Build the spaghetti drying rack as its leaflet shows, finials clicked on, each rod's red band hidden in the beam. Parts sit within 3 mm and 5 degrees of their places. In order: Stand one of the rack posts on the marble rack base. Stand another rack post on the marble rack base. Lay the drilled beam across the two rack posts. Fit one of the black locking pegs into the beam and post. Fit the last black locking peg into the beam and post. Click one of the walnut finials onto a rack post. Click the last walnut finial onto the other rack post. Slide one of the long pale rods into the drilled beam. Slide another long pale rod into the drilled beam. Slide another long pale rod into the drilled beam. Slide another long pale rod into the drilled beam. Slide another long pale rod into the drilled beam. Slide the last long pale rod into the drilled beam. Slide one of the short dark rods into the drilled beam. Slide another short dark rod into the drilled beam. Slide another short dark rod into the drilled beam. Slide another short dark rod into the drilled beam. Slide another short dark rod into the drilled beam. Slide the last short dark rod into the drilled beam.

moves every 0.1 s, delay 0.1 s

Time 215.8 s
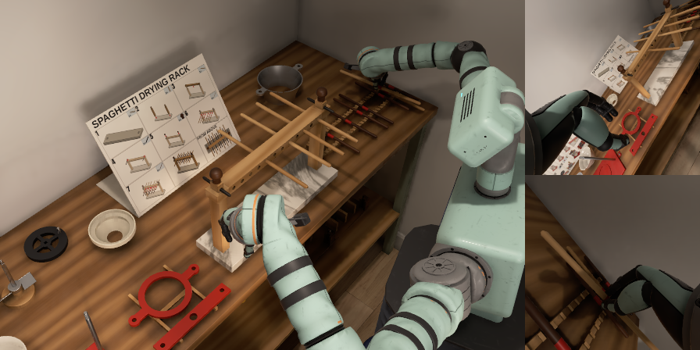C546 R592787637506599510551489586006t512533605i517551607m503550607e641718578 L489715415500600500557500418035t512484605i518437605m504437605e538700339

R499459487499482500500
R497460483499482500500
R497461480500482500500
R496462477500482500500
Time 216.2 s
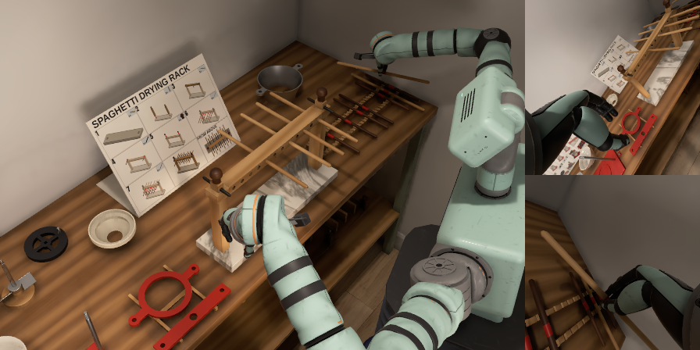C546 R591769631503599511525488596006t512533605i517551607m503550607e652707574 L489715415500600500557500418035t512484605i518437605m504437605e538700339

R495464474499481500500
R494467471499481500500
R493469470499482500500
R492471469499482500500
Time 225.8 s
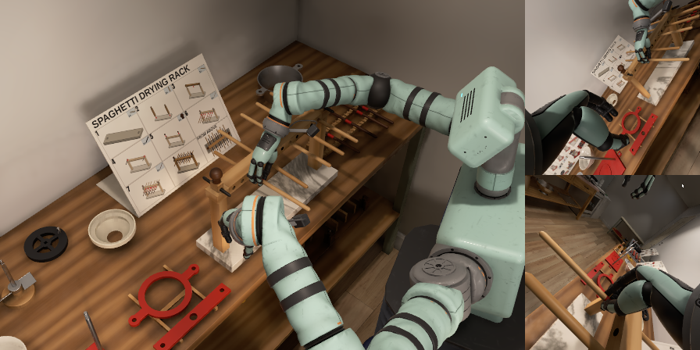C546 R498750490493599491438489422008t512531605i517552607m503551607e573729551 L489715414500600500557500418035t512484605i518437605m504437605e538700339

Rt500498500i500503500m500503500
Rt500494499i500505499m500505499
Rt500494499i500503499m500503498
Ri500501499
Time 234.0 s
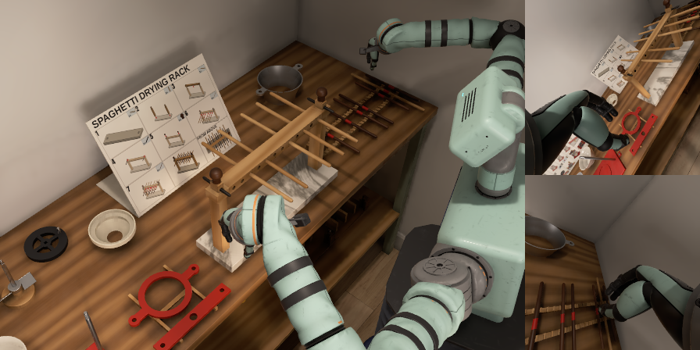C546 R583759622499600509504491600017t513525605i518554606m504554606e653704572 L489715415500600500557500418035t512484605i518437605m504437605e538700339

R529540539501527499500
R528541537501527499500
R527542535501527499500
R526544534501527499500e470528509
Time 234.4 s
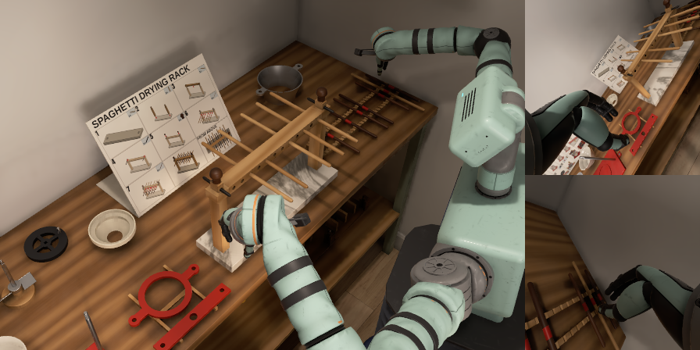C546 R594777639503600508543491590017t513525605i518554606m504554606e645714577 L489715415500600500557500418035t512484605i518437605m504437605e538700339

R522544530501523499500
R517541523502518499500
R513534515501511499500
R508524508501505499500
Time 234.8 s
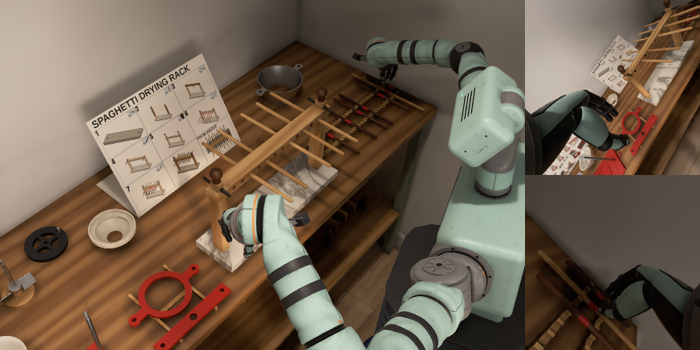C546 R602795649507600507566491575017t513525605i518554606m504554606e634726578 L489715415500600500557500418035t512484605i518437605m504437605e538700339

R504514503
hold
hold
hold
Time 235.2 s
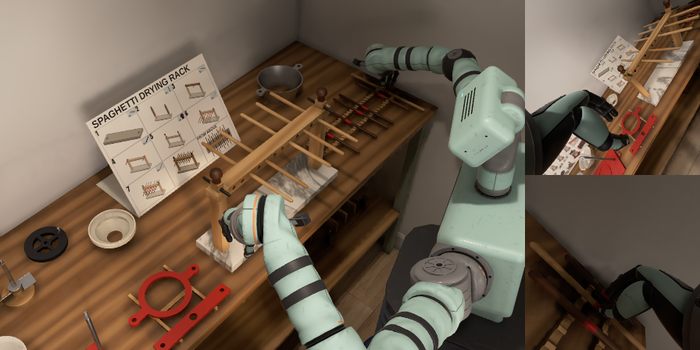C546 R603799650507599508567489574017t513525605i518554606m504554606e632729578 L489715415500600500557500418035t512484605i518437605m504437605e538700339

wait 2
R500499499
hold
R500498498
hold
R500498499
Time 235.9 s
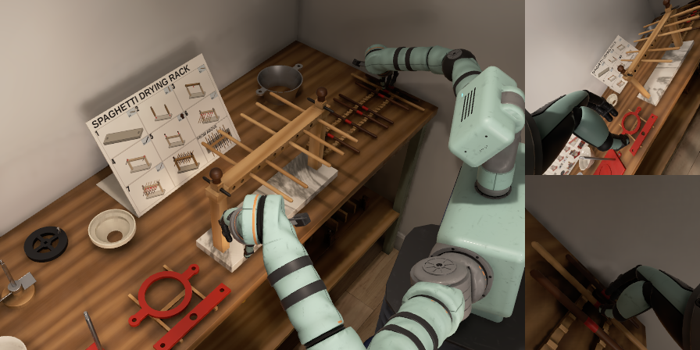C546 R603799650507599508566489574017t513525605i518554606m504554606e632729578 L489715415500600500557500418035t512484605i518437605m504437605e538700339

hold
R501502500
R501509500500499501500
R500513499
R500512499
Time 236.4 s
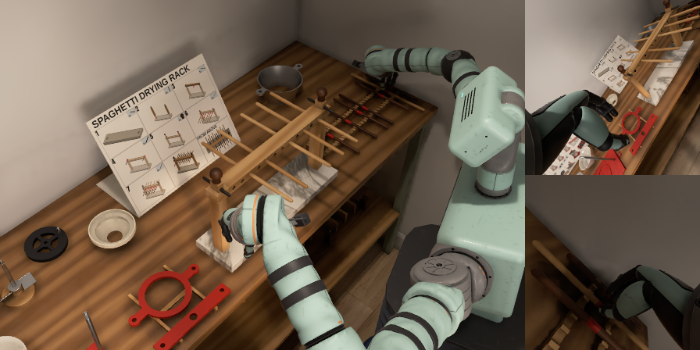C546 R603802651506599508566490575017t513525605i518554606m504554606e631731578 L489715415500600500557500418035t512484605i518437605m504437605e538700339

R501507499
R501502499
R501499499
hold
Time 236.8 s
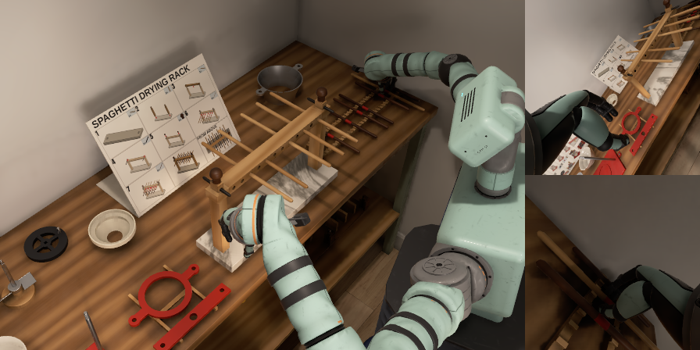C546 R603805651506600508566490575017t513525605i518554606m504554606e630733578 L489715415500600500557500418035t512484605i518437605m504437605e538700339

hold
Rt500505500i501497500m500497500
hold
Rt500506500i500497500m500497500
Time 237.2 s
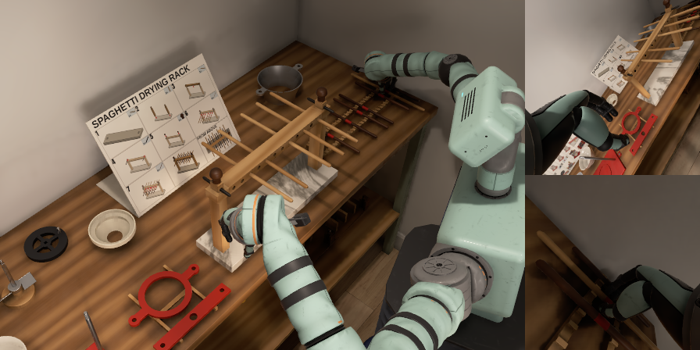C546 R603805651506600508566490575012t513528605i519552606m504552606e630733578 L489715415500600500557500418035t512484605i518437605m504437605e538700339

Rt501506499i500497500m500497500
Rt501507499m500497500
Rt501509498i500497500m500496500
Rt500509498i499497500
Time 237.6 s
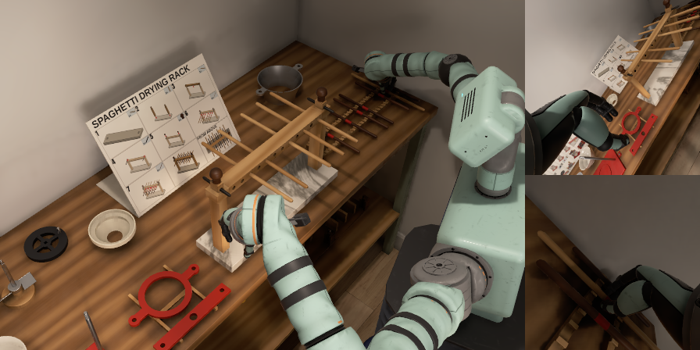C546 R602805650506600508566490575006t513531605i519551606m504550606e630733578 L489715415500600500557500418035t512484605i518437605m504437605e538700339

Rt500509498m500495499
Rt499510497
Ri499496499
R501499499
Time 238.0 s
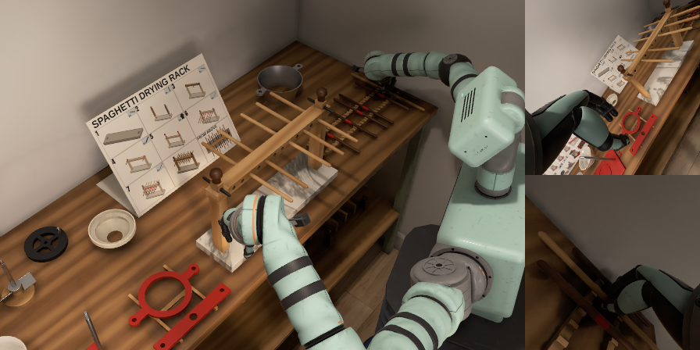C546 R602805650506600508566490575006t512532605i518551607m503550607e630733578 L489715415500600500557500418035t512484605i518437605m504437605e538700339

Rt499510496m500495498
R501497499
R501489499
R500479499
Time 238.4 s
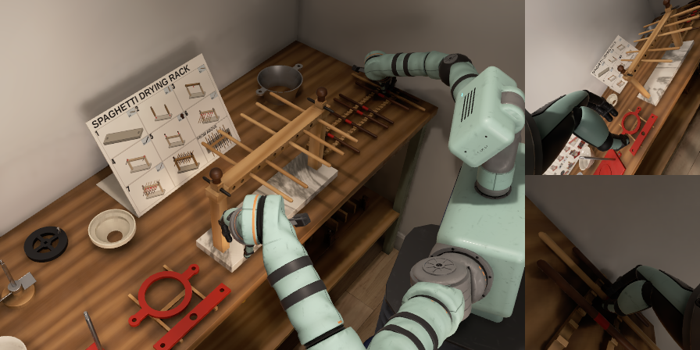C546 R602804650506599508566490575005t512533605i517551607m503550607e631732578 L489715415500600500557500418035t512484605i518437605m504437605e538700339

R499471496500494500500
R497467492500488500500
R495466485500485500500
R492467478500483500500
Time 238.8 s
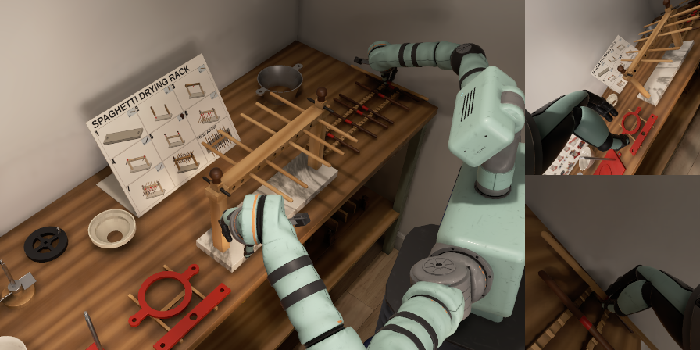C546 R601791647505599509554489583005t512533604i517551607m503550607e640722578 L489715415500600500557500418035t512484605i518437605m504437605e538700339

R488469473500482500500
R486472470499481500500
R485475468499481500500
R485476466499481500500
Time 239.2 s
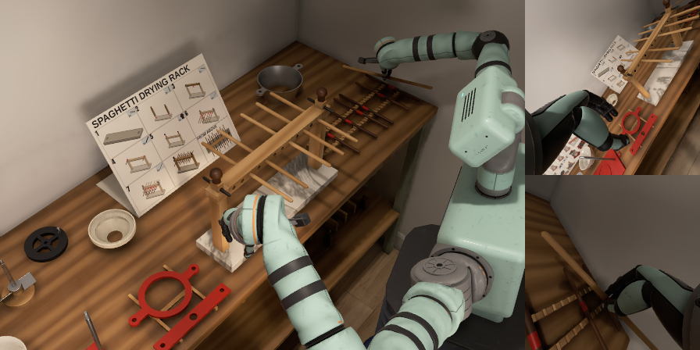C546 R595779635503599511529489595005t512533604i517551607m503550607e650711575 L489715415500600500557500418035t512484605i518437605m504437605e538700339

R486477465499481500500
R486477466499481500500
R486477466499481500500
R486477466500481500500
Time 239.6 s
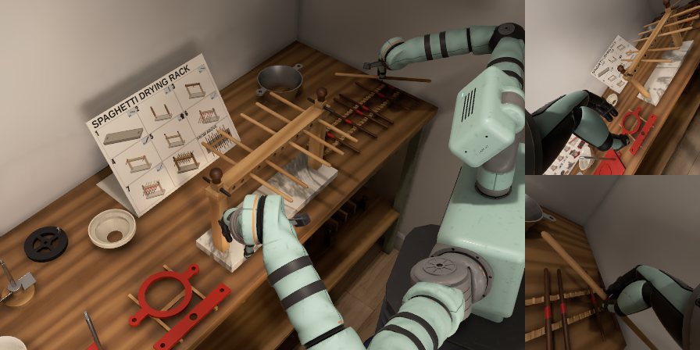C546 R589769620500599511501489599005t512533604i517551607m503550607e657704571 L489715415500600500557500418035t512484605i518437605m504437605e538700339

R487476466500481500500
R487475467499481500500
R487474467499482500500
R487474468499481500500
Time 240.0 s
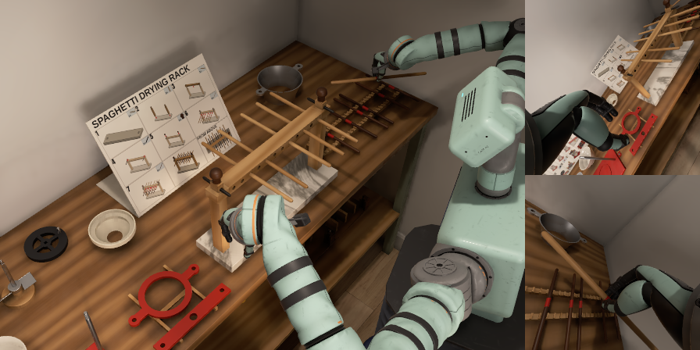C546 R583759606497599511473488596005t512533604i517551607m503550607e662698567 L489715415500600500557500418035t512484605i518437605m504437605e538700339

R487474468499481500500
R488473467499481500500e508497494
R488473467500481500500
R488474468500481500500
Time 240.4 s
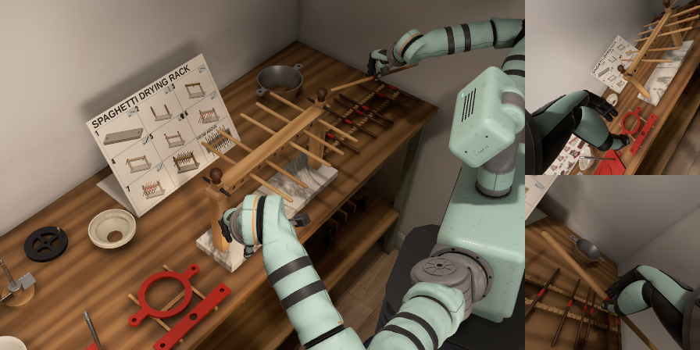C546 R577748591494599510447488584005t512533604i517551607m503550607e666696564 L489715414500600500557500418035t512484605i518437605m504437605e538700339

R488474468499481500500
R487474467499481500500
R487475467499481500500
R487476467499480500500
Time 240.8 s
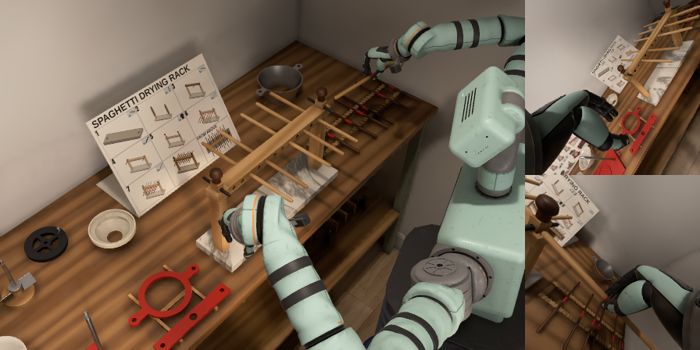C546 R572737577492599508426489566005t512533604i517551607m503550607e667695563 L489715414500600500557500418035t512484605i518437605m504437605e538700339

R487476466500480500500
R487476466500481500500
R487478465499481500500
R486480464499481500500
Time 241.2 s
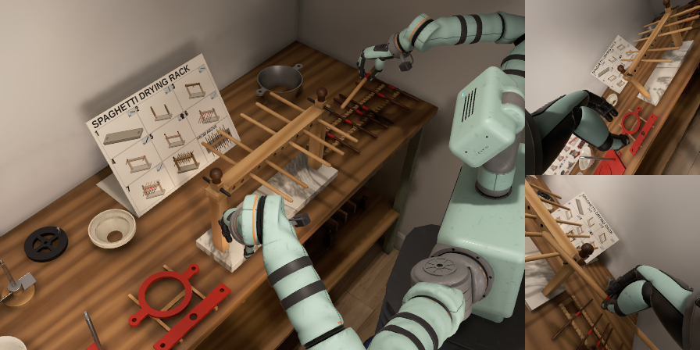C546 R566728563491599506410489542005t512533604i517551607m503550607e664696565 L489715414500600500557500418035t512484605i518437605m504437605e538700339

R485481463499481500500
R485483463499481500500
R485485463500481500500
R485486462500481500500
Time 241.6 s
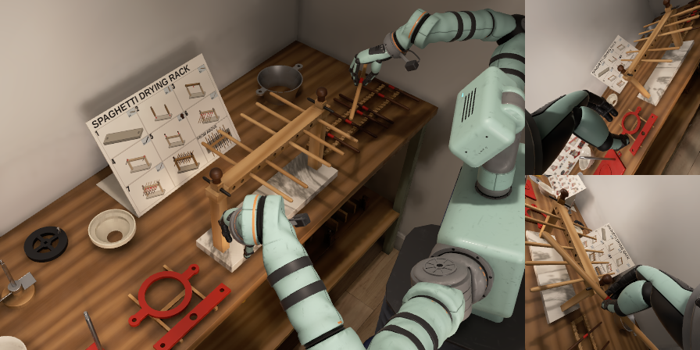C546 R559721546490599504402490515005t512533604i517551607m503550607e653698571 L489715414500600500557500418035t512484605i518437605m504437605e538700339

R485489462499481500500
R485492461499481500500e465502508
R484494461500481500500e463501506
R484496461500481500500
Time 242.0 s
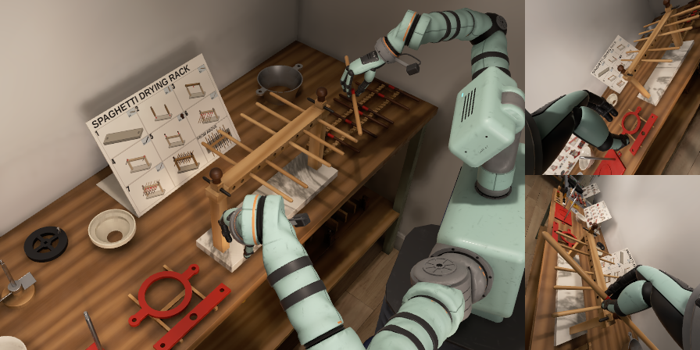C546 R553718532490599501401490490005t512533604i517551607m503550607e641699574 L489715415500600500557500418035t512484605i518437605m504437605e538700339

R484500462499481500500
R484503462499481501500
R484506462499482501500
R484507463499482500500
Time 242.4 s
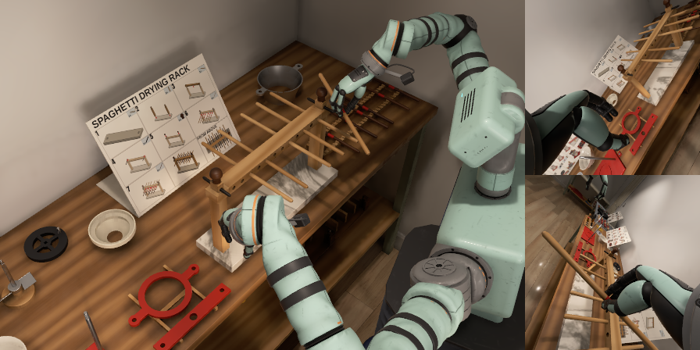C546 R545719512490600498409490460005t512533604i517551607m503550607e618702574 L489715414500600500557500418035t512484605i518437605m504437605e538700339

R484509463500481500500
R484511463500481500500
R483513462499482500500
R482516461499483501500
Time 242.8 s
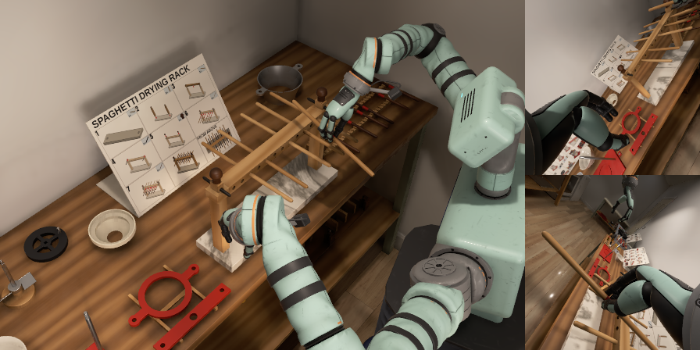C546 R537725496493600495424491436005t512533604i517551607m503550607e599707569 L489715414500600500557500418035t512484605i518437605m504437605e538700339

R481519459500486501500
R481520458500489501500
R480521458500493501500
R480523459
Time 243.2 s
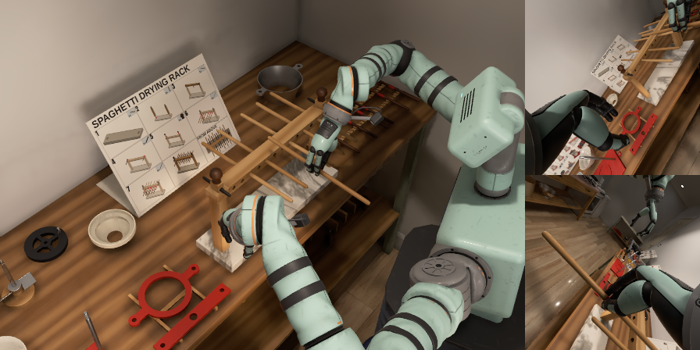C546 R528734477493600494437491423005t512533604i517551607m503550607e581713558 L488715414500600500557500418035t512484605i518437605m504437605e538700339

R480525460
R480525463499501501500
R482523469
R485520475
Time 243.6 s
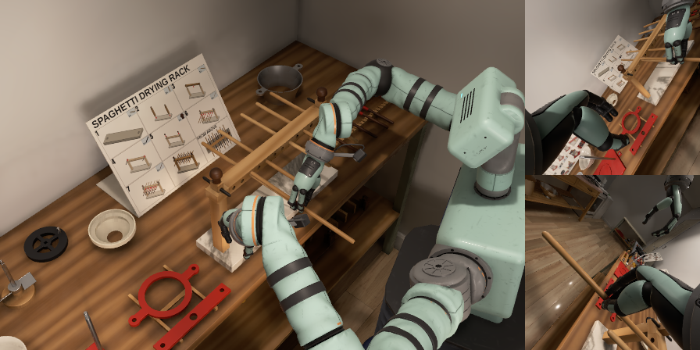C546 R519745460494600494437491423005t512533604i517551607m503550607e569718545 L488715414500600500557500418035t512484605i518437605m504437605e538700339

R488514484
R491508492
R496504498
hold
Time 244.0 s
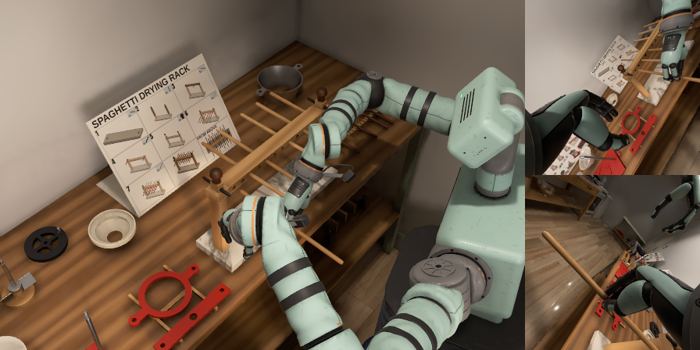C546 R515750455493600494436491423005t512533604i517551607m503550607e566722540 L489715414500600500557500418035t512484605i518437605m504437605e538700339

hold
R501498500
R501498501
R499497504499499500500
R498497506499498500500
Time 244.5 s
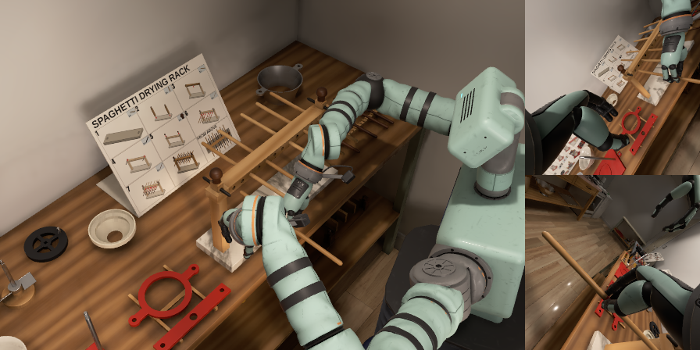C546 R515750455493600493437491423005t512533604i517551607m503550607e566722541 L489715414500600500557500418035t512484605i518437605m504437605e538700339

R498497506499498500500
R499497505499499499500
R500497503
hold
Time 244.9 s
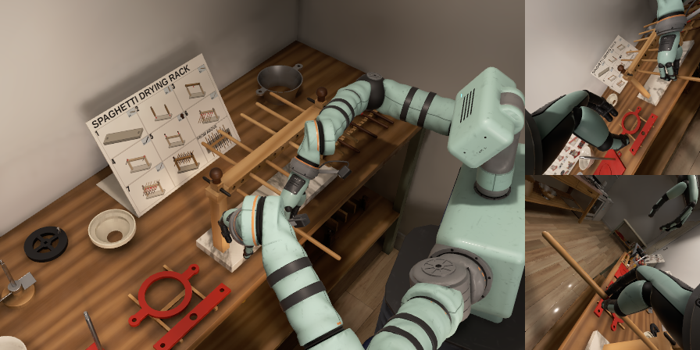C546 R513749457494600492438490422005t512533604i517551607m503550607e567723541 L489715414500600500557500418035t512484605i518437605m504437605e538700339

hold
hold
R501499501
hold
R499499504
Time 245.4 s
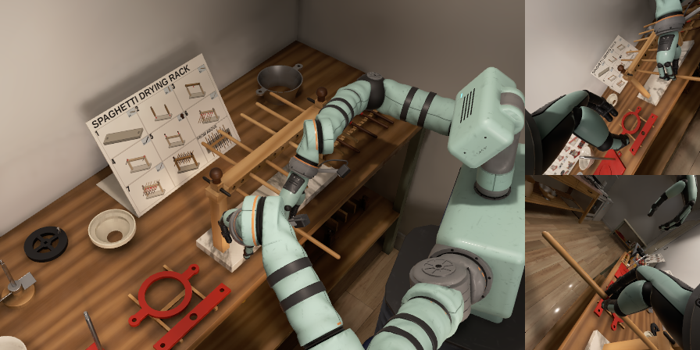C546 R513749457494600492438490422005t512533604i517551607m503550607e567723541 L489715414500600500557500418035t512484605i518437605m504437605e538700339

R496499506
R494499507
R495499506
R496498506
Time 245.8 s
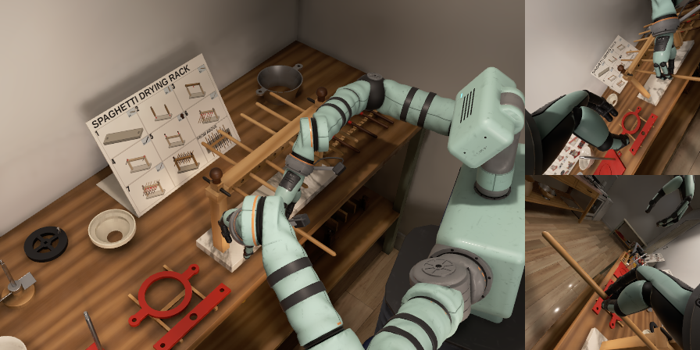C546 R510750460494600492438490422005t512533604i517551607m503550607e567723542 L489715414500600500557500418035t512484605i518437605m504437605e538700339

R497498505
hold
hold
hold
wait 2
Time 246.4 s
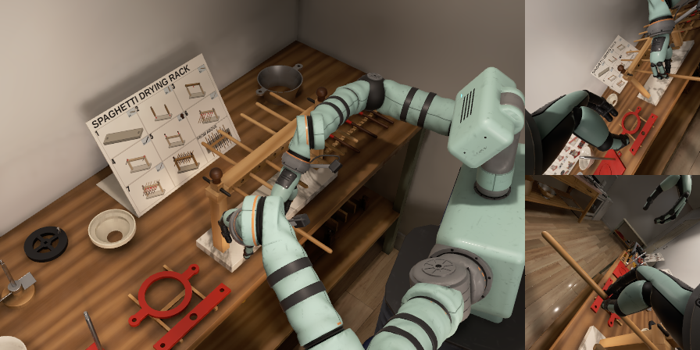C546 R509750461494600492438490422005t512533604i517551607m503550607e567724542 L489715414500600500557500418035t512484605i518437605m504437605e538700339

R502498501
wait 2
R502499501
hold
R501498501
R496498505
R491498509
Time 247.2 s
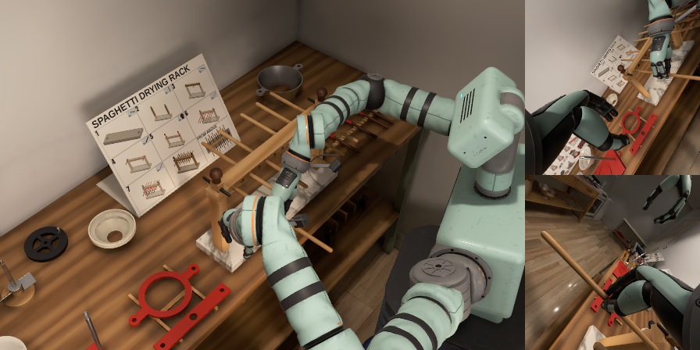C546 R508750462494600492438490422005t512533604i517551607m503550607e567724542 L489715414500600500557500418035t512484605i518437605m504437605e538700339

R486498514
R482498517
R478499520
R476499523
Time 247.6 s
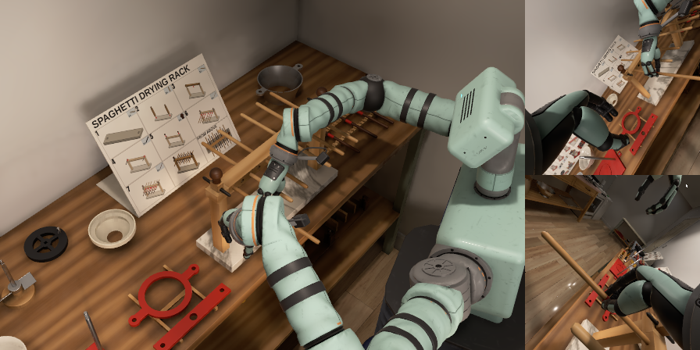C546 R500749469495600492438490422005t512533604i517551607m503550607e567725541 L489715414500600500557500418035t512484605i518437605m504437605e538700339

R477499522
R479499520
R484498516
R490498510
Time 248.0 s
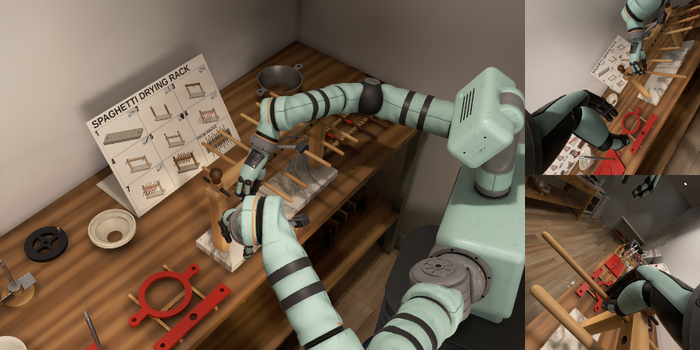C546 R490750478495600492438490422005t512533604i517551607m503550607e565726539 L488715414500600500557500418035t512484605i518437605m504437605e538700339

R496498505
hold
hold
hold
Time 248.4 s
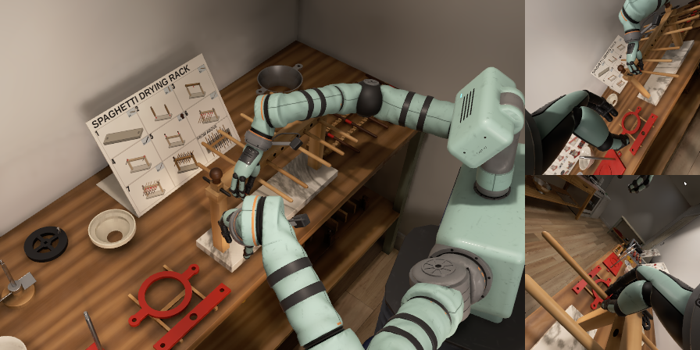C546 R489750479494600492438490422005t512533604i517551607m503550607e565725538 L489715414500600500557500418035t512484605i518437605m504437605e538700339

Rt500502499i500498499m500497499
Rt500501500i500499500m500499500
Rt500499500i500501500m500501500
Rt500499500i500502500m500502500
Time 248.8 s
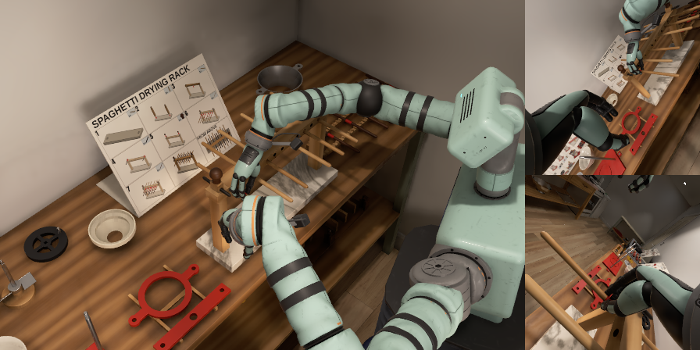C546 R489750479494600492438490422008t512531605i517551607m503551608e565725538 L489715414500600500557500418035t512484605i518437605m504437605e538700339

Rt500498500i500503500m500503500
Rt500498500i500503500m500503500
Rt500494500i500505499m500505499
Ri500502499m501502499
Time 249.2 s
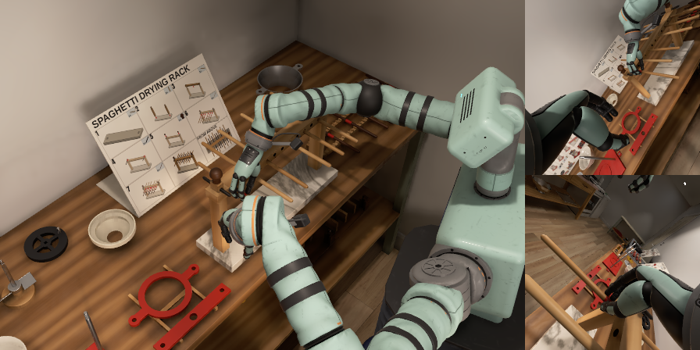C546 R489750479494600492438490422014t512528605i517555606m503555607e565725538 L489715414500600500557500418035t512484605i518437605m504437605e538700339

Ri500500499m501500498
Rt501498500
hold
hold
R505499498
